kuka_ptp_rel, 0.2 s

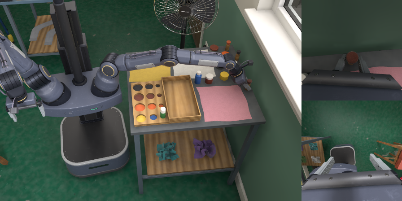R joints -11 7 7 91 -20 88 20, 396 -203 216, 0 0 -100, 0 -100 0, 110. L joints 62 52 -32 29 26 42 -7, 299 933 31, 19 61 -77, 95 -30 0, 36. Torso joints 381. Base. Camera 1289 149 1238, -64 14 -76, 23 97 -1

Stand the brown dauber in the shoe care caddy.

L: PTP_REL {A1 0.15, A2 0.09, A3 -0.02, A4 -0.36, A5 -0.02, A6 0.30, A7 0.06}
L: GRIP(32.2)
